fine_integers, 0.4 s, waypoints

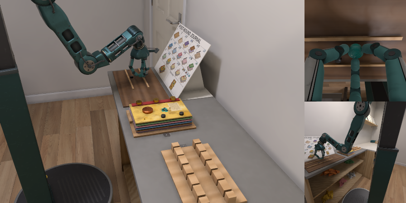R 511 55 51, 0 0 -100, -71 -70 0, 28, tips 0 -23 153, 21 12 152, -17 10 152. Base. Camera -73 -1148 630, 42 76 -49, 88 -48 0
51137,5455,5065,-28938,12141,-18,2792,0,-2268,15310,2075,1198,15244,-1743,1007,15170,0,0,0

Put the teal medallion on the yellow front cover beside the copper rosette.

49048,-10208,8251,-28328,13473,-31,1296,0,-1866,15179,1540,936,15062,-1532,915,15100,0,0,2
